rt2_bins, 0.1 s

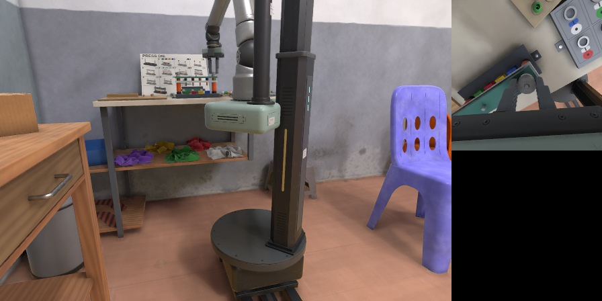R 421 -303 941, 0 -1 -100, -96 -27 0, 27. Base. Camera -402 906 876, 51 -82 -26, -85 -52 -1

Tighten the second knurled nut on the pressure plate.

0 128 128 128 128 128 85 254 128 128 128
